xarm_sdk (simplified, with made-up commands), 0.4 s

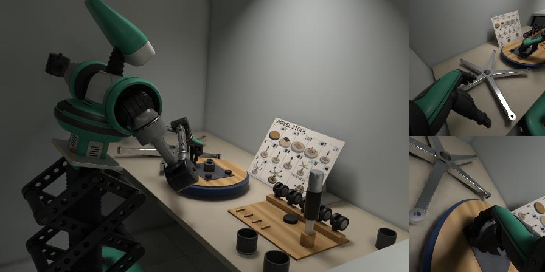R 471 44 84, 5 -8 -100, 86 50 0, 22, tips 15 27 124, 24 64 125, 6 64 125, -10 43 55, -22 42 51. L 371 524 229, -15 -46 -88, -96 29 0, 96, tips 15 12 123, 21 -106 124, 4 -106 125, -12 -107 122, -28 -104 102. Base. Camera -479 -1505 761, 52 80 -29, 84 -53 5
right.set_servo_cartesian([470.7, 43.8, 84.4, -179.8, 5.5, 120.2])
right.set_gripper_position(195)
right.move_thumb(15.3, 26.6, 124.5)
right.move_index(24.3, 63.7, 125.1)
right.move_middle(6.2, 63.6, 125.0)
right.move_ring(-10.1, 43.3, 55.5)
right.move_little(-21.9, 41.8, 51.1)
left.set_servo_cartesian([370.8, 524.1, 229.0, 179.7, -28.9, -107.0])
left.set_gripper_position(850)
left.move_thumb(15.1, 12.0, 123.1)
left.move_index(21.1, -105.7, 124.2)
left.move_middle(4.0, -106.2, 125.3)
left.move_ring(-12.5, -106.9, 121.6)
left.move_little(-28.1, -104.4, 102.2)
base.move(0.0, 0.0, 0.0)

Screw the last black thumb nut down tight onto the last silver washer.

right.set_servo_cartesian([471.4, 43.0, 83.0, -179.7, 6.1, 101.8])
right.set_gripper_position(59)
right.move_thumb(17.2, 44.5, 119.5)
right.move_index(22.2, 55.6, 123.0)
right.move_middle(6.2, 56.6, 122.0)
right.move_ring(-10.0, 43.0, 55.6)
right.move_little(-21.4, 41.5, 51.5)
left.set_servo_cartesian([371.0, 523.9, 229.1, 179.7, -28.9, -107.0])
base.move(0.0, -0.1, 0.0)
